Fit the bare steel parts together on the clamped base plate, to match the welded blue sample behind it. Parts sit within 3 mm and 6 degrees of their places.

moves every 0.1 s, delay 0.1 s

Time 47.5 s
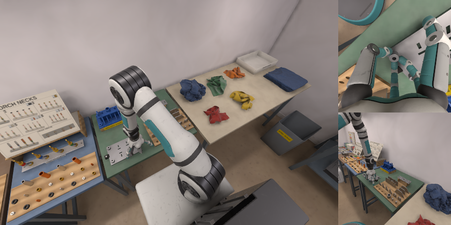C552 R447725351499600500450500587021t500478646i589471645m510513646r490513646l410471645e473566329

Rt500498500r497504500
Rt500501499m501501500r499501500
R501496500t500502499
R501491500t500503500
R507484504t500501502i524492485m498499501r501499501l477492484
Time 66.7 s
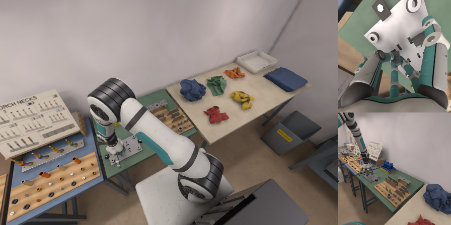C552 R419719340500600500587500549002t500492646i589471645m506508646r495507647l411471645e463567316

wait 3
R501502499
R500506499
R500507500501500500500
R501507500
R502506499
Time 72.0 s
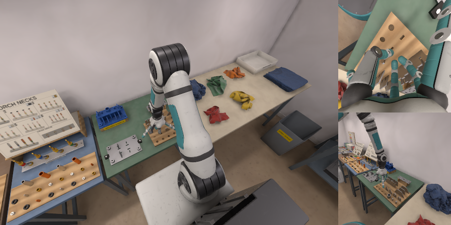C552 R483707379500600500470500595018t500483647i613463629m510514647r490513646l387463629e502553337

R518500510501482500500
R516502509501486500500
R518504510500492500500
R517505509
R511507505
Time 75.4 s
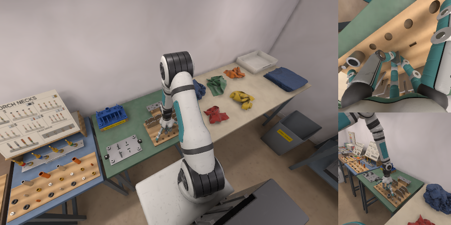C552 R497722387501600501445500583002t500491646i610464632m506508647r494507648l389464631e508565350

R499484499i494502505m485478482r515480482l506502505
R491473496i494502505l506502505
R482467493500499500500i494502504
R478473492499494500500i494502504
R478484491499489500500i494502504m485478481
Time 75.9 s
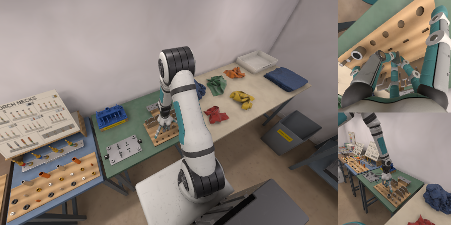C552 R493712386501600501444500583002t500492646i601467639m505508647r494507647l399467639e506557343

R480491493500485500500i494502504
R483494494500482500500
R482495493500481501500
R479496492500481501500
R475497491500481500500
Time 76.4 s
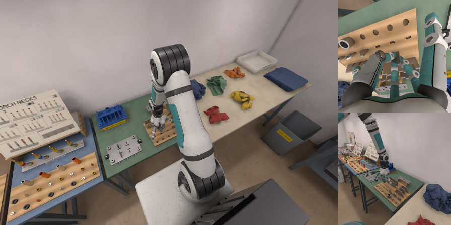C552 R482706382501600500423500564002t500492646i593470644m505508647r494507647l399467640e501554338

R471497490499481500500
R470497488499481500500
R470497488500481501500
R470497489500481501500
R470497489500481500500
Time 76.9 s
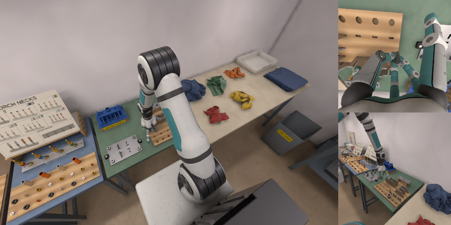C552 R466705376501600500406501533002t500492646i593470644m505508647r494507647l399467640e493554334

R470497489500481500500
R470497489500481501500
R470497489500481501500
R471497489499481500500
R474497490499481500500
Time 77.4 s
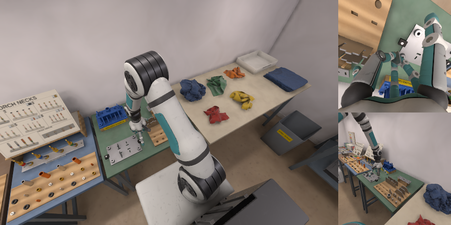C552 R449704371500600501400500497002t500492646i593470644m505508647r494507647l399467640e485555329

R477498491500481501500t500523483i501500499m485477481
R480500492500481501500
R483501493500481500500
R485501494500481500500i498500501
R485503494500482501500
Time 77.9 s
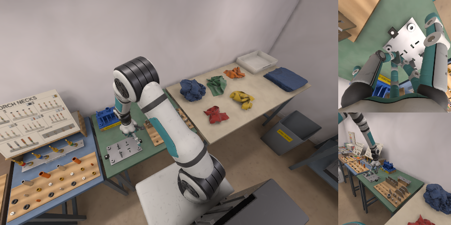C552 R437704366501600500407501462002t500492646i594470643m506508647r494507647l399467640e479558326

R479509493500487501500
R474517490500493500500
R477525491
R486528494
R495522498500500501500
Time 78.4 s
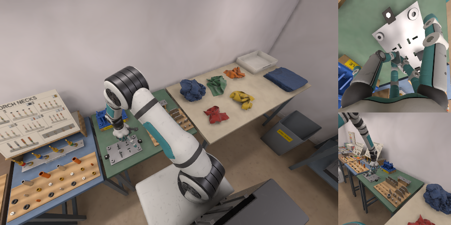C552 R425712362501600500417501444002t500492646i591470644m506508647r494507647l399467640e471565326

R499513499
R501505499
Rt499523483m485476480
hold
hold
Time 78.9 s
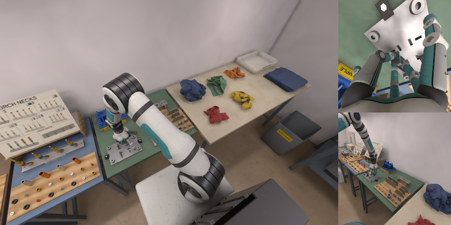C552 R423719361500600500417500444002t500492646i591470645m506508647r494507647l399467640e467571327

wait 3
R501499500
R501500501499501500500
R501501501498501501500
R501501501497501501500
R501502501498501501500
R501504500499501500500
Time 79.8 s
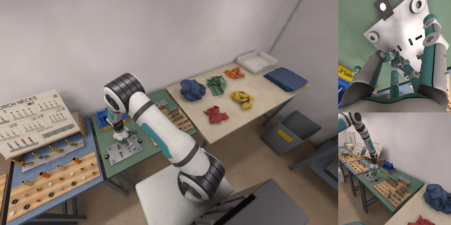C552 R423720362500600497416498445002t500492646i591470645m506508647r494507647l399467640e468572328

R502505500
R502505500
R501505500
R501504500
hold
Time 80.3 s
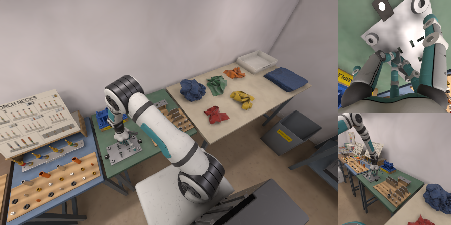C552 R423723362500600496416498446002t500492646i591470645m506508647r494507647l399467640e467574330

hold
Rt499523484m484476479
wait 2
Rt500512493m492487491r508490492
Rt500500499m500499500r501500500
Rt500500499m500501500r500501500
Rt500500499
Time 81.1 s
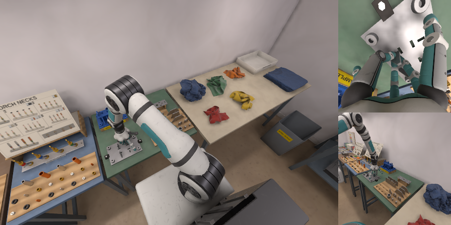C552 R423723362500600496416498446004t500491647i591470645m506508648r494508648l399467640e467575330

Rt500500499m500500499r500500499
Rt500499500m500500499r500500499
Rt500495500i501500499m502503499r497503499l499500499
Rt500492500i511497493m503504499r497505499l494498495
Ri513496492l493498494
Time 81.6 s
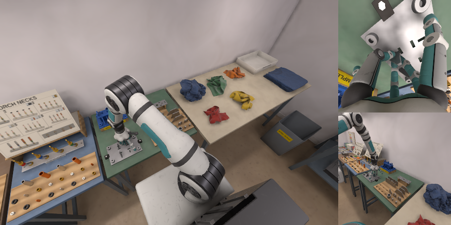C552 R423723362500600496416498446009t500488646i591470644m507510647r492510647l400467640e467575330

Rt500498501i513496491r499503500l491497492
R501496499i512496491l493498494
R501489499t500501500i509497493l494498495
R501477500i506498495
R502463500
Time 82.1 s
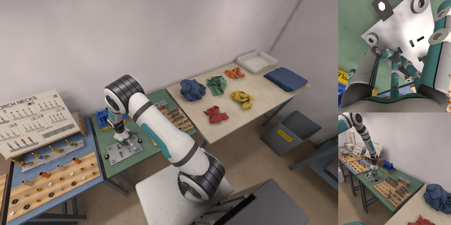C552 R423722362500600496416498446018t500483647i610464631m510514647r490514647l389464631e467573329

R509458502500501500500
R520463506500503500500i501500499
R526475509500508500500
R524487509500514500500
R524495509500518499500i502499498
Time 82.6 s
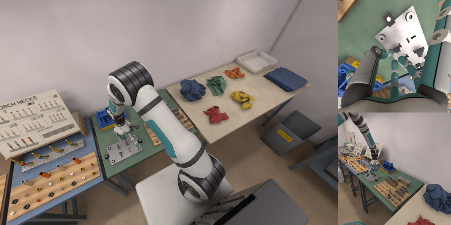C552 R430704364499600497413498451018t500483646i612464630m510514647r490514647l387463629e476560326

R527499509500519499500
R531499511500519500500i502499498
R535500512500519500500
R537501512500519499500
R536500513501519499500
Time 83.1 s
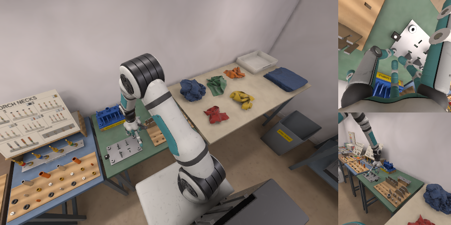C552 R445703370499600497401498484018t500483646i613463629m510514647r490514647l387463629e484556329

R536500513501519499500
R537501512501519500500
R537501512500519500500
R537500513500519499500
R536500514501519499500
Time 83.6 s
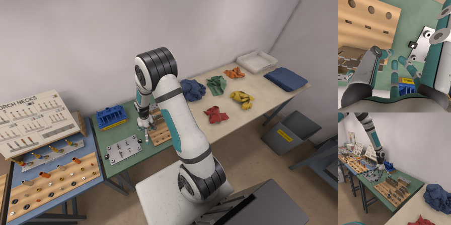C552 R464704377498600498402499520018t500483646i613463629m510514647r490514647l387463629e493554334

R536501513501519499500
R536501512500519499500
R536500512500519500500
R536500512500519500500
R536500513501519499500
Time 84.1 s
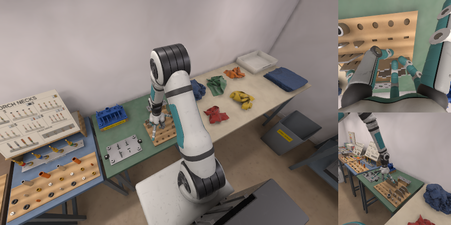C552 R483705384499600499415500553018t500483646i613463629m510514647r490514647l387463629e503553339

R535501512501518499500
R533501511500519499500
R527501510500519499500
R520501507501518499500
R518503506501514499500
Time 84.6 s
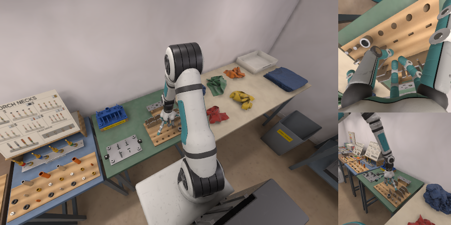C552 R500705391499600499439500580018t500483646i613463629m510514647r490514647l387463629e512554342

R522506507500508500500
R520509507
R512510503
R504508501
R501503499
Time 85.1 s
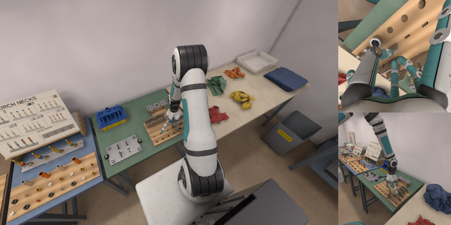C552 R509709394499600500451500587018t500483646i613463629m510514647r490514647l387463629e517557346

hold
hold
hold
hold
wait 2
R500506499501501500500
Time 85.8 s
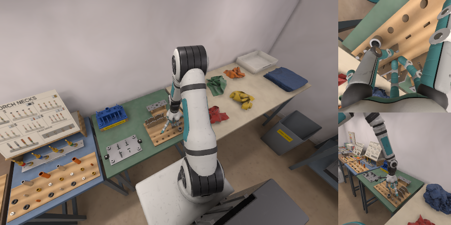C552 R509710394500600500451500587018t500483646i613463629m510514647r490514647l387463629e517558347

R500512498
R500518499500501499500
R500520499
R500519499500500500500
R501514499
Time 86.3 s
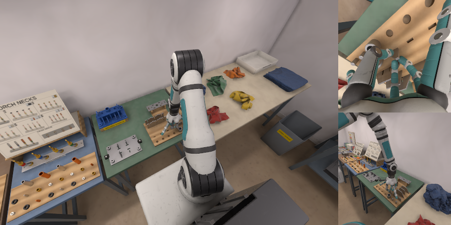C552 R509719394501600500452500588018t500483646i613463629m510514647r490514647l387463629e516563351

R501507499
R501502499
hold
Rt500501500m499498500r501498500
Rt500504500m497496500r503496500
Rt500504500m497496500r503496500
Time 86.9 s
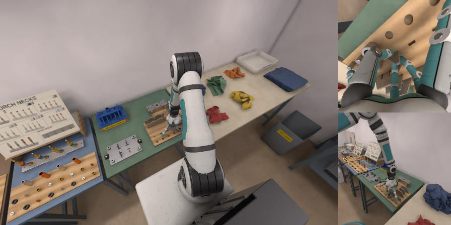C552 R509722394500600500452500588017t500483646i613463629m510513647r491513647l387463629e516566353

Rt500505501m497495500r503495500
Rt500504500m496495499r503495499
Rt500505500m496495500r504495500
Rt500501499m496496501r505494501
Rt500510494i498501502m494493494r506493494l502501502
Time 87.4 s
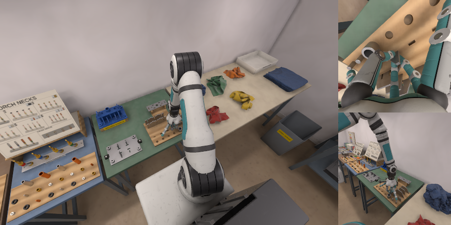C552 R509722394500600500452500588005t500489648i613463629m507508648r493508648l387463629e516566353

Rt500519486i496502504m489485486r511486486l505502505
Rt500526481i493502506m485481480r515481480l506502505
R500498500i493502506m485481482l506502505
R500492500t500523483i494502505r514481483l506502505
R499484499i494502505l506502505
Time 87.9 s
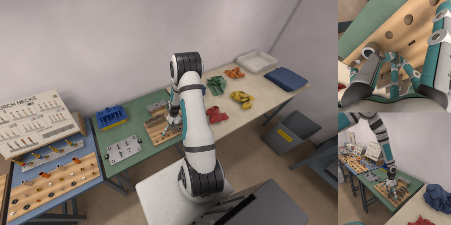C552 R509721394500600500452500588002t500491645i606465635m506507647r494507647l394466635e516566353

R494475494i494502505l506502505
R487469490500501500500
R482477488500507500500
R481490488500513500500
R480498487500517500500
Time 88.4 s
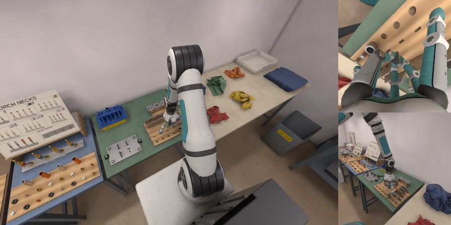C552 R503710390501600501458500591002t500491645i600468640m506507647r494507647l400468640e513557345

R477499486500518500500
R472500483500519501500
R469501481500519501500
R468502479500519501500r514482484
R468502479500519500500
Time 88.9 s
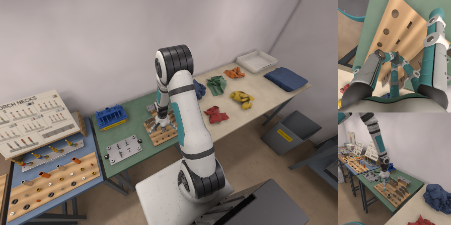C552 R488710382501600501491500600002t500492645i600468640m506507647r494507647l400468640e505556342

R468502480500519500500
R468502480500519501500
R469501480500519501500
R469501480500519501500
R468502479500519501500
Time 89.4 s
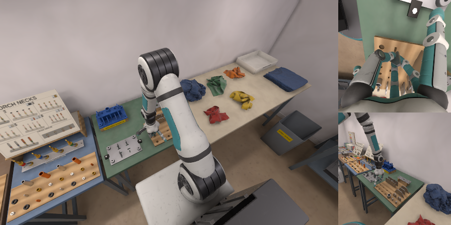C552 R471712371501600501527499596002t500492645i600468640m506507647r494507647l400468640e494556336

R468502479500519501500
R469501480500519500500
R469501480500519500500
R469502480500519501500
R469502480500518501500
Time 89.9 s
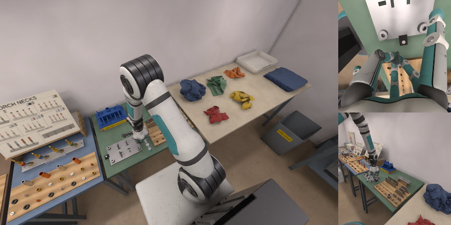C552 R453713360501600501559499581002t500492645i600468640m506507647r494507647l400468640e483557330

R470501481500518501500
R472501482500519501500
R478501486499519501500t500523483r513483485
R484502489499517501500
R485504490500512501500
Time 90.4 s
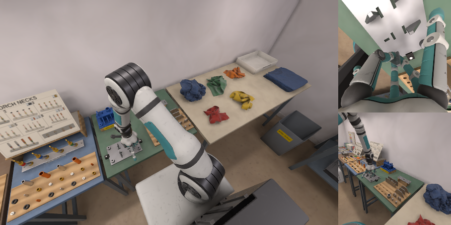C552 R438715351501600500583499556002t500492645i600468640m506507647r494507647l400468640e474560324

R483506489
R488508491500501500500
R494508496
hold
R501500500
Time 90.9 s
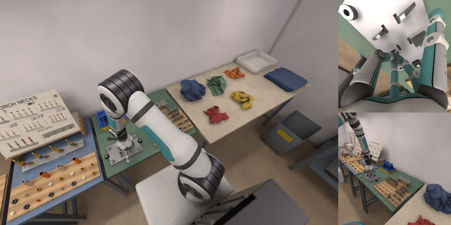C552 R432719347501600500587499549002t500492645i600468640m506507647r494508647l400468640e469564322

hold
R501499499
hold
hold
Rm485480482
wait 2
R501500500501501499500
R501502500
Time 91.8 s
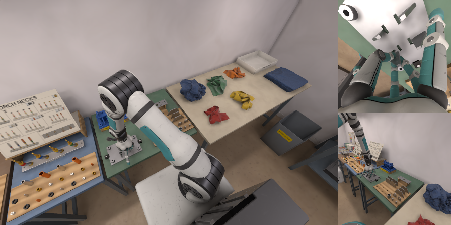C552 R432719347501600500587499549002t500492645i600468640m506507647r494508647l400468640e468564322

R501504499501501499500
R501505499
R501506499
R502506500
R502505500
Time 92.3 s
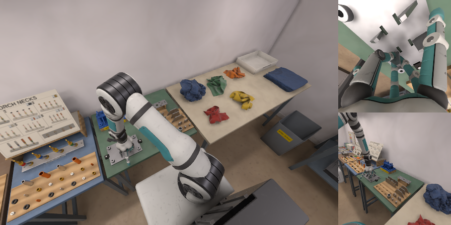C552 R432722347502600502588497548002t500492645i600468640m506507647r494508647l400468640e467567322

R501504500r513484486
hold
hold
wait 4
Rt500512493m492489492r507491494
Rt500499500m500499500r500499500
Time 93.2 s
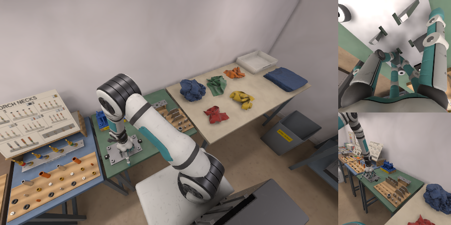C552 R432724347502600502588497548002t500492645i600468640m505507647r494508647l400468640e466568323

Rm500501500r500501500
Rm500500499
Rt500500499m500500499r500500499
R501500499t500499499m500500499r500501499
Rt500495499i501500499m502503499r498503499l499500499
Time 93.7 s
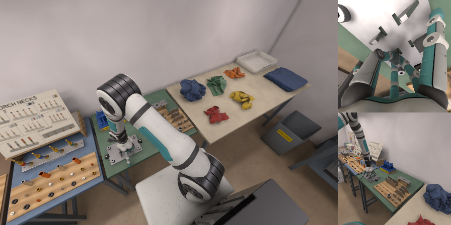C552 R432724347502600502588497548007t500489646i600468640m507509647r493509648l400468640e466568323

Rt500493501i507498495m503504500r497504500l493498495
Ri508497494r498504500l490497492
Rt500498501i508497493
R502495500t500500501i505498496l493497494
R502490500i506498494l495498496
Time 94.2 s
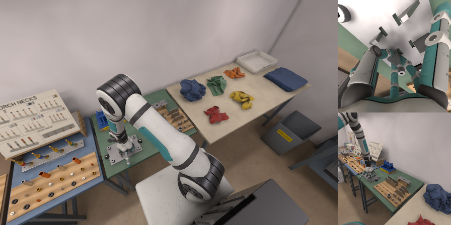C552 R432724347502600502588497548017t500483646i607465635m510513647r490514647l392465634e466568323

R501479500i507498494
R501466499i506498494
R505462504500498500500i504499496l498499498
R513469512500496499500i503499497
R515479518500492499500i502499498
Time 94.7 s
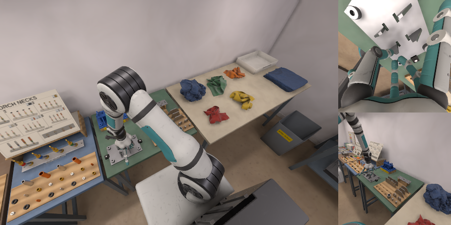C552 R433711348502600502587498549018t500483647i610464632m510513647r490514647l389464631e472559319

R514489517499486500500l499500499
R513495515499483500500i504499497
R515496515500482500500
R517497518500481500500i502500498
R518498520500482500500
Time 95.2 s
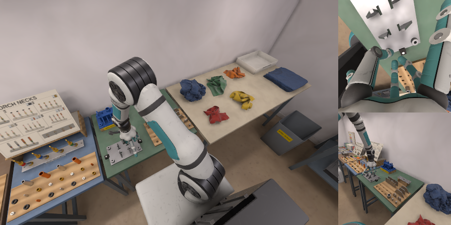C552 R440705357502600501572498569018t500483647i612464630m510513647r490514647l387463629e479555322

R519498521500482500500
R520498522500482500500
R520498522500482500500
R519498521500482500500
R519498521500482500500
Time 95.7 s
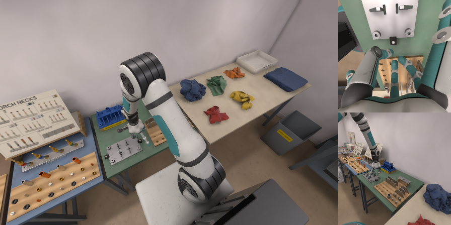C552 R449705368501600501544498590018t500483647i613464629m510513647r490514647l387463629e485555328

R519498521500482500500
R520498521500482500500
R520498522500482500500
R519498522500482500500
R519498521500482500500
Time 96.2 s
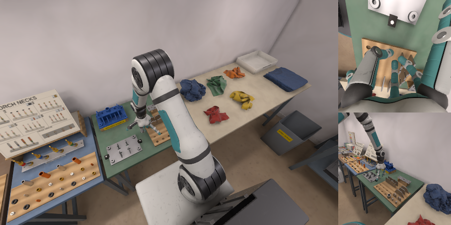C552 R459704380500600501512499599018t500483647i613464629m510513647r490514647l387463629e491555334

R519498521500482500500
R519498522500482500500
R519498520500482500500
R517499518500482500500
R514499515500482500500
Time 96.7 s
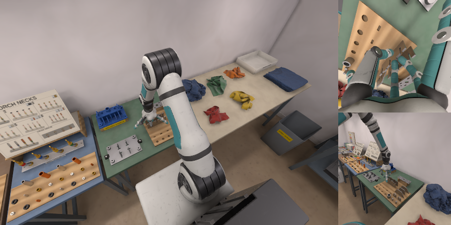C552 R469703391500600501478499598018t500483647i613464629m510513647r490514647l387463629e497557339

R510499511500482500500
R510500511500486500500
R513503514500492500500
R513506513500496500500
R509508508
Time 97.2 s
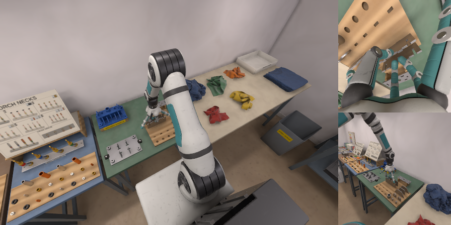C552 R475704399500600500452500588018t500483647i613464629m510513647r490514647l387463629e500560343

R503506503
hold
hold
hold
hold
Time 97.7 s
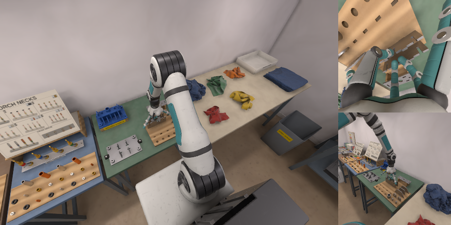C552 R477707401500600500451500587018t500483647i613464629m510513647r490514647l387463629e501562345

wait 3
R501503500
R501508501
R501513500500500499500
R501515500
R500514500
R501510499
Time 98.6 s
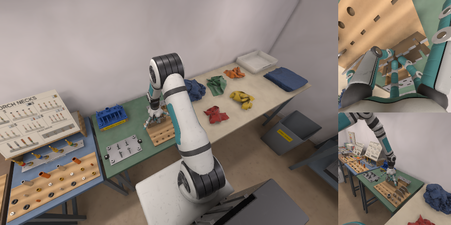C552 R477712402501600500451500587018t500483647i613464629m510513647r490514647l387463629e499566348

R501505499
hold
hold
Rt500502500m498498500r501498500
Rt500505500m497495500r503495500
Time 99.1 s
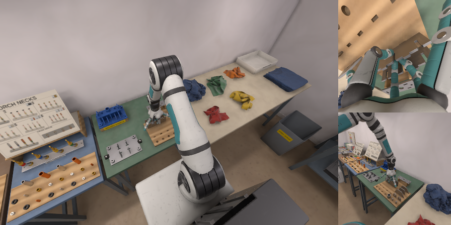C552 R477715402501600500451500587018t500483647i613464629m510513647r490514647l387463629e499568349

Rt500505500m497495500
Rt500505500m496495500r503495500
Rt500505500m496495500r504495500
Rt500505500m495494502r504495500
Rt500502499m497497498r505495501
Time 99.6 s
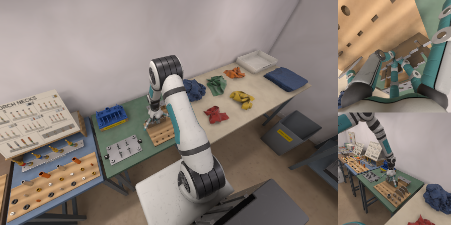C552 R477715402501600500451500587005t500489648i613464629m507508649r493509648l387463629e499568349

Rt500511493i497501502m492490491r507491493l503501503
Rt500520486i494502505m487483483r512484485l506502505
Rt500526480i494502505m484479479r516480479l506502505
R501497500i494502505m485479481r515481481l506502505
R501491499t500525482i494502505m484479482r516480482l506502505
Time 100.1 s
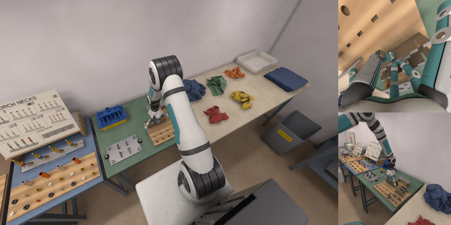C552 R477715401501600500451500587001t500492646i607465634m505507647r494507648l393465634e499568349

R500484498i494502504l506502505
R493476493i494502504l506502504
R484469487i493502504m484478481l506502504
R473472478i493502504l505502503
R466479471i494502504l506502503
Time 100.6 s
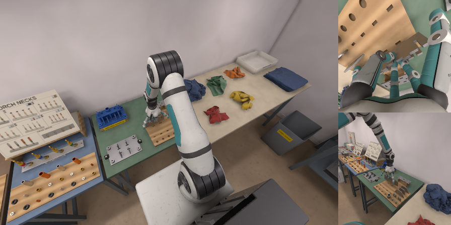C552 R472705398501600501451500587001t500493646i598469640m505507648r494508648l401468640e498561344

R462484467i495501503
R461485467i495501503l505501503
R462487467i495501502l505502502
R462486468
R462486467
